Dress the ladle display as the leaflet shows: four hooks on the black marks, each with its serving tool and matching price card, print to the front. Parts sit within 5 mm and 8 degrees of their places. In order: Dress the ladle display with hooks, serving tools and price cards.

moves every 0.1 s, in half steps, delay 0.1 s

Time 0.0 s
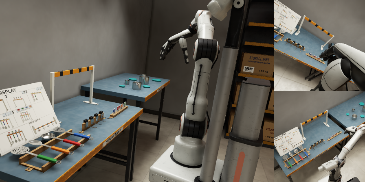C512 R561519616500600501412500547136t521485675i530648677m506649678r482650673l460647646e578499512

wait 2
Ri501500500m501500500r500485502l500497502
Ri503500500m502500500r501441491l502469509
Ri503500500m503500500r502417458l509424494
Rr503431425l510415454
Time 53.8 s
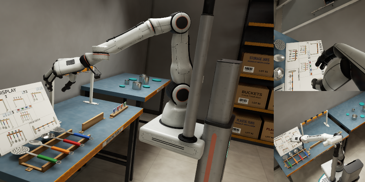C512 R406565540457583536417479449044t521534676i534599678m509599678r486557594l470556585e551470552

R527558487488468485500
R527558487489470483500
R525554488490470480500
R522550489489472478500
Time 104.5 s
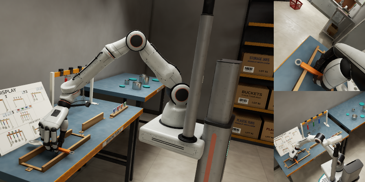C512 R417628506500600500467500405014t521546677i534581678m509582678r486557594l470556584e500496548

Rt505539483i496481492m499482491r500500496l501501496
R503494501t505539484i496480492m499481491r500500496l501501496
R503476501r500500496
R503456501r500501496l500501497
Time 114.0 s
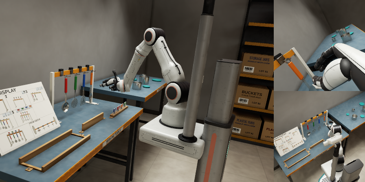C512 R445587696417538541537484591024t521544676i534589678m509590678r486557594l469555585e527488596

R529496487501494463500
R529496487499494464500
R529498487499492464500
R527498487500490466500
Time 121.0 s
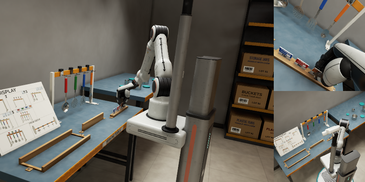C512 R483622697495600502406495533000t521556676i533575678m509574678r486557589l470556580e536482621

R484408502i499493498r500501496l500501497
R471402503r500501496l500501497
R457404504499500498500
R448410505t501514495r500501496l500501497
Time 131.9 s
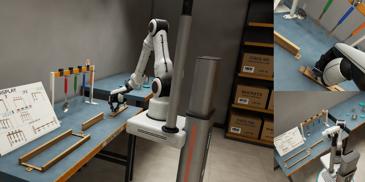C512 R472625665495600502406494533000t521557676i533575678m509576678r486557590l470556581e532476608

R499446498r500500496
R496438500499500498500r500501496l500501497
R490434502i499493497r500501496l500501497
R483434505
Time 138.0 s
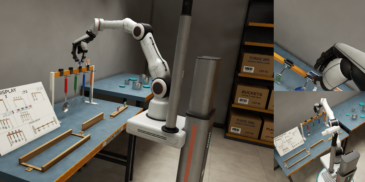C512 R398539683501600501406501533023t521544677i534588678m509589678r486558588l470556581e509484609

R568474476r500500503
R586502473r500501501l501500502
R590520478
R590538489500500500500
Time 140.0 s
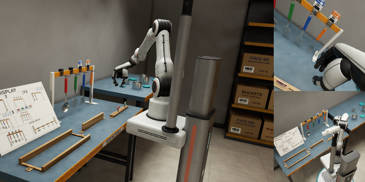C512 R476587705496600501406496533024t521544677i534589678m509589678r486557594l470556585e537476611

R553578526503500501500
R537580518
R523580510
R512566504
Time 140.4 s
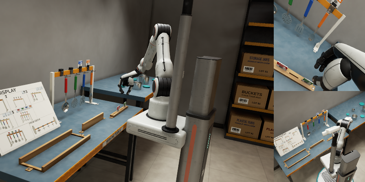C512 R487605712495600502406494533024t521544677i534589678m509589678r486557594l470556585e539482623

R504548499
R500522496
R500506496
hold
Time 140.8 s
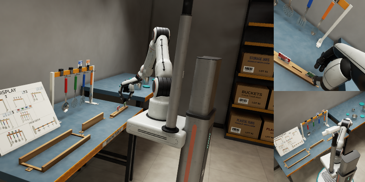C512 R489616713495600502406495533024t521544677i534589678m509589678r486557594l470556585e538486629

R499496498500500500500
hold
R499502498t500504500i499496500m500496500
R499518498t500506500i499494500m500494500
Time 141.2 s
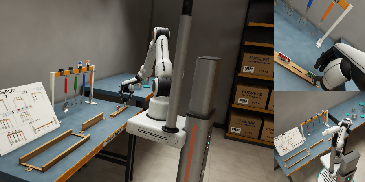C512 R489616713495600502406495533024t521544677i534589678m509589678r486557594l470556585e538486628

R498536501t500506500i500494500m500494500
R498544501t500505500i500494500m500494500
R499542498t500505500i500494500m500494500
R501526497t500505500i500494500m500494500
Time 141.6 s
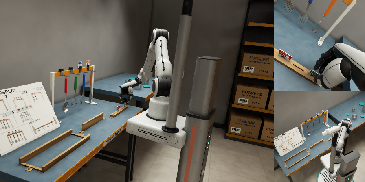C512 R488623713495600501406495533010t521550677i534582678m509582678r486557594l470556585e537489632

R501514497t500505500i500493500m500494500
Rt500505500
Rt500502499i500498499m500498499
Rt501508497i499497498m499497498r500500498l500500499
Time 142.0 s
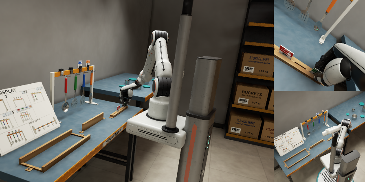C512 R488627713495600502406495533000t521555678i534575679m509575679r486557594l470556585e537491634

Rt501513495i498494497m499494496r500500496l500500496
Rt502516494i498492497m499493496r500500496l501500496
R499494498r500500496l501501496
R499480498t502514495r500500496l501501496
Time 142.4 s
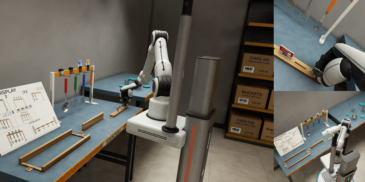C512 R488627713495600502406495533000t521556676i534575678m509575678r486557590l470556581e537491634

R499460498r500501496
R499438496r500501496l500501497
R493420492r500501496l500501497
R478410481
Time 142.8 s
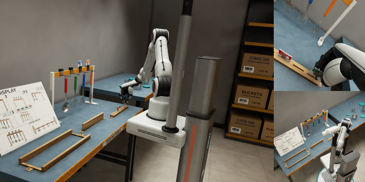C512 R488619713495600502406495533000t521556676i534575678m509575678r486557585l470557577e538488630

R464408467r499501496l500501497
R450418455499500498500
R438430447
R433436444497500499500i498492497r500502499l500501499
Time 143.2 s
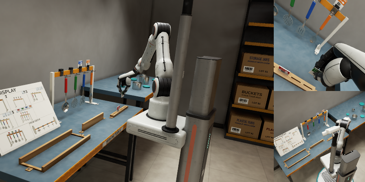C512 R481600706495600502406495533000t521556676i534575678m509575678r486558581l469559573e537479616

R433438443497500499500
R433438443
R434438440r499502499
R434440442499500498500
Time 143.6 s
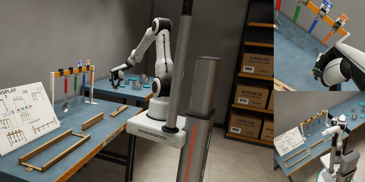C512 R466587694496600502406496533000t521556676i534574678m509575678r486560580l469560573e535474603

R433438444
R433438443
R435438444498498501500
R433438443497498499500
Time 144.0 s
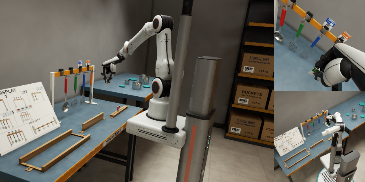C512 R451574681498600502406497534000t521556676i534574678m509575678r485561579l469560572e536471593

R433440444
R435440444
R435438444498500501500
R434438442
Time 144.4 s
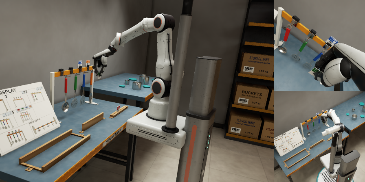C512 R436560668499600501406499533000t521556676i534574678m509575678r485561579l468560572e536470588

R431438443500500500500
R428440448
R424446454498500501500
R414456471498500501500
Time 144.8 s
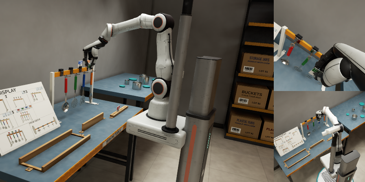C512 R421547656500600501406499533000t521556676i534574678m509575678r485561579l468560572e534470586

R406470491
R406484511
R412494522
R431500522500500500500
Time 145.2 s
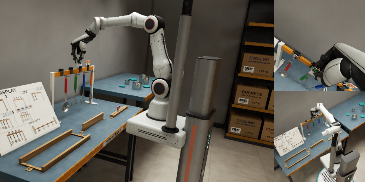C512 R401540653500600500406500533000t521556676i534574678m509575678r485561579l468560572e521474592

R453500516
R477498511
R496498506
hold
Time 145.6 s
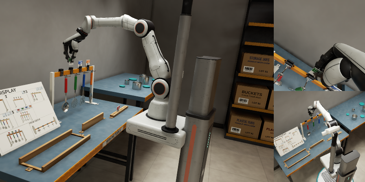C512 R389540657502600500406502533000t521556676i534574678m509575678r485561579l468560572e510479598

hold
R502500499501500502500
hold
R504502499
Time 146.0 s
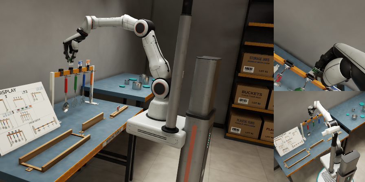C512 R389540657500600500406500533000t521556676i534574678m509575678r485561579l468560572e511479598

R503510501
R503514501
R503514501
R502512499
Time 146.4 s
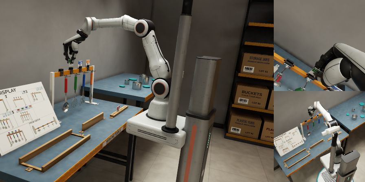C512 R389542657500600500406500533000t521556676i534574678m509575678r485561579l468560572e511479598

R502512499
R502512499
R504512499
R504510499
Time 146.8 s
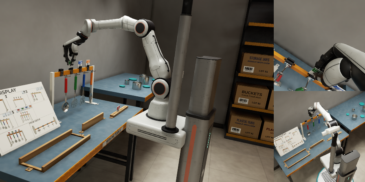C512 R389546657500600500406500533000t521556676i534574678m509575678r485561579l468560572e511479598

R504508499
R503504501
Rt501514496i497491497m500494498
hold
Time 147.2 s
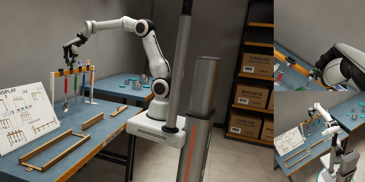C512 R389547657500600500406500533000t521556676i534574678m509575678r485561579l468560572e511479598

hold
hold
R504500499t501507497i499496498m500497498
R504498499t500500499i501500500m500500499
Rt500499500i500501500m500501500
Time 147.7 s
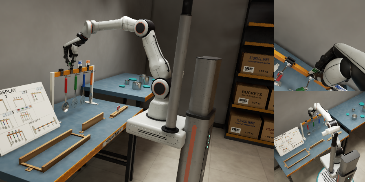C512 R389547657500600500406500533000t521555676i533574678m509575678r485561579l468560572e511479598

Rt500499500i500502500m500502500
Rt500498500i499502500m500502500
Rt500498500i500503500m500503500
Rt500492500i500509500m500509500r500498505l501497503
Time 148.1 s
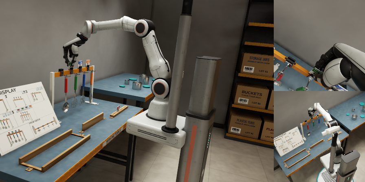C512 R389547657500600500406500533003t521553676i533577678m509577678r485561579l468560572e511479598

R503494501t500490500i500512500m500512500l500498504
R503480501t500493500i500510500r500497509l501497508
R502460499r500499506l501499505
R506434498m500501500r500500505
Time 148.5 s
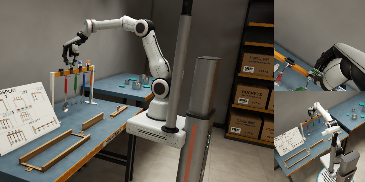C512 R389545657500600500406500533023t521544676i533589678m509589678r485558587l469556579e511479598

R515422494r500500503l501500502
R547446484r500500503l501500502
R580486473r500500503l501500502
R599516474499500503500r500499502l501500502
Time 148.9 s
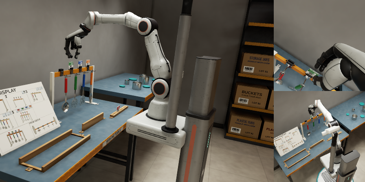C512 R396533654500600501406500533024t521544676i533589678m509589678r486558592l469556582e515477595

R602532480r500499502l500500502
R597548495
R590558510499500498500
R582566524
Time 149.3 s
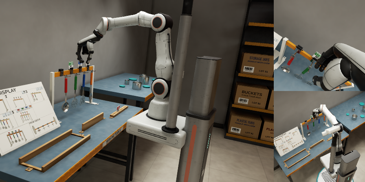C512 R417541652498600501406498533024t521544676i533589678m509589678r486557594l469556584e533470586

R578568530500500500500
R576572535
R576570535
R576570535500500500500
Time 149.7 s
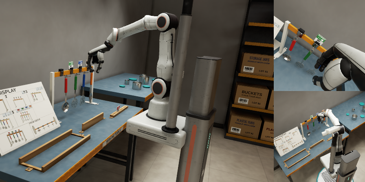C512 R433556659497600501406497533024t521544676i533589678m509589678r486557594l469556584e540469582

R573570534
R576572535
R576572535502500499500
R576570535
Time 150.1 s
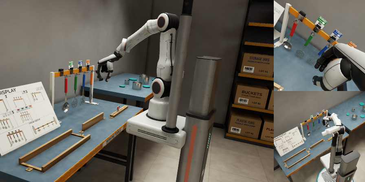C512 R450572667496600501406496533024t521544676i533589678m509589678r486557594l469556584e541469583

R573568534500500500500
R573570532500500500500
R571572533
R565576530502500499500
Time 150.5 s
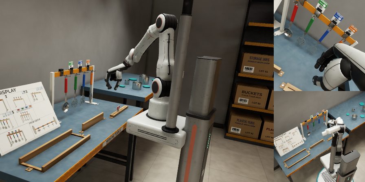C512 R466588674495600501406495533024t521544676i533589678m509589678r486557594l469556584e540470589

R558582527
R541586518502500499500
R528584511
R514570503502500499500
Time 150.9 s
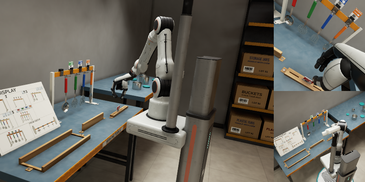C512 R477606680495600501406495533024t521544676i533589678m509589678r486557594l469556584e538473601

R504550500
R501526497
hold
R499498498
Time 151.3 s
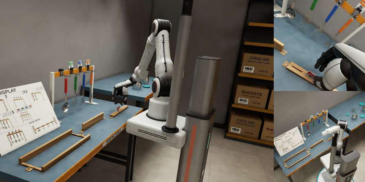C512 R478616680495600502406495533024t521544676i533589678m509589678r486557594l469556584e536476609

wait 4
R499498498
hold
hold
hold
R498520501t500505500i500494500m500495500
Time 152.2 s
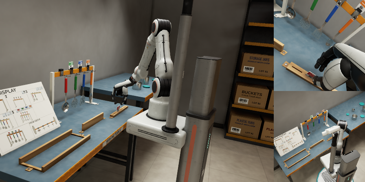C512 R477616680495600502406495533024t521544676i533589678m509589678r486557594l469556584e536476609

R498540501
R500548500i500494500m500495500
R500540500t500504500i500494500m500495500
R500528500t500504500i500494500m500495500
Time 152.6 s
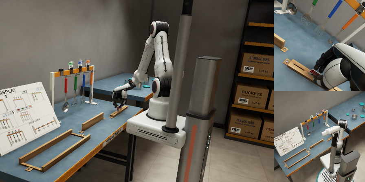C512 R477624681495600501406495533014t521549676i533583678m509584678r486557594l469556584e534478615

R499512498t500504500i500494499m500495500
R501504497t500504500i500493499m500495500
Rt500504500m500495500
Rt500504500i500497500m500495500
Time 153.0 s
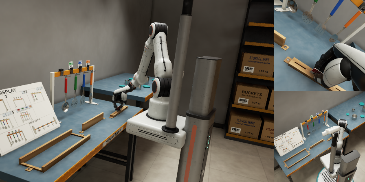C512 R477627681495600502406495533001t521553677i534575678m509577678r486557594l469556584e533480618

Rt500502499i500499499m500499499
Rt501508497i499497498m499498498r500500497l501500498
R500496500t501513495i498494498m499495497r500500496l501501496
R500480500t501514495m499494497r500500496
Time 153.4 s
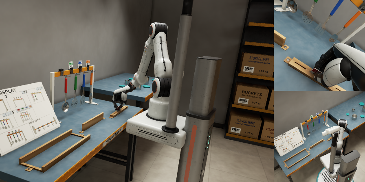C512 R477627681495600502406495533000t521555676i534575678m509576677r486557592l469556583e533480618

R499460498i498492497r500500496l501501496
R499440496r500500496l501501497
R493424492r500501496l501501497
R480412482r500501496l500501497
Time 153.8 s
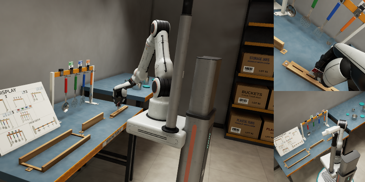C512 R477617680495600502406495533000t521556676i533574678m509575677r486557587l470558578e534477612

R466408473
R450416459499500498500r500501496l500501497
R439428453
R435436448r500501497l500501497
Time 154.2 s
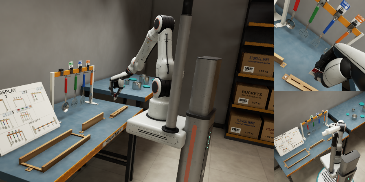C512 R466597672496600502406495533000t521556676i533574678m509575677r486559582l469559574e539471592

R435440450497498499500
R439442453r499502498
R439442455497500499500
R441444454
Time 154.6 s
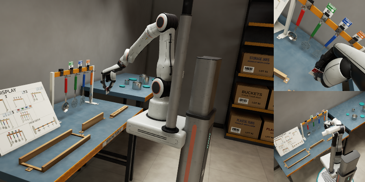C512 R452584661497600502406497533000t521556676i533574678m509575677r486560580l469560572e541469583

R441446454
R443446453
R441442452500500500500
R438442451
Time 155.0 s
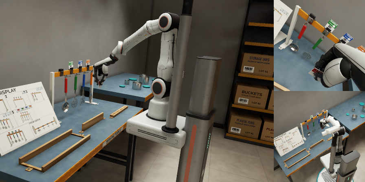C512 R441574652498600501406497533000t521556676i533574678m509575677r485560580l469560572e543469580

R432438447498500501500
R432436447
R431434445497500499500
R432436447
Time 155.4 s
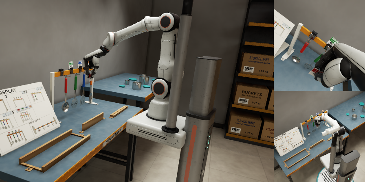C512 R426560640498600501406498533000t521556676i533574678m509575677r485560580l469560572e543469579

R430436448
R427436449
R425442456
R412452472498500501500
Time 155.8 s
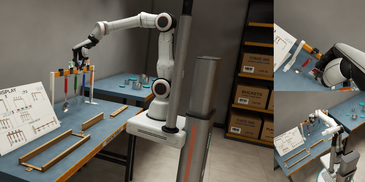C512 R410546629499600501406499533000t521556676i533574678m509575677r485560580l469560572e538469580

R404466490
R405482509
R414494521500498500500
R430500525
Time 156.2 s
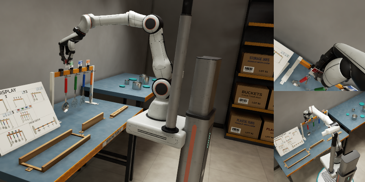C512 R389540627501600500406501533000t521556676i533574678m509575677r485560580l469560572e522473585

R452502519
R478498511
R496498506
hold
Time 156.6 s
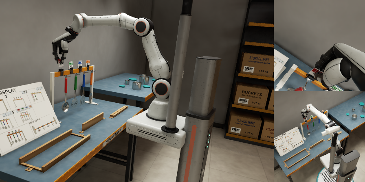C512 R380540630501600500405501533000t521556676i533574678m509575677r485560580l469560572e510478590

hold
hold
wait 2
R505496502
hold
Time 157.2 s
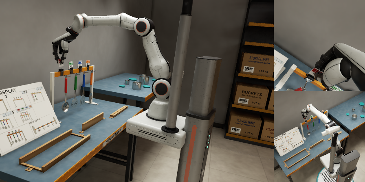C512 R380540631500600500405500533000t521556676i533574678m509575677r485560580l469560572e510478590

hold
hold
R502510499499506503500
R502518499497510503500
R502518499498508501500
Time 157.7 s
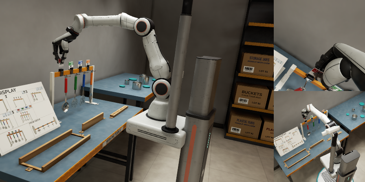C512 R380542631499600499407499535000t521556676i533574678m509575677r485560580l469560572e511477589

R503512501
R504514500
R504512500
R503512501
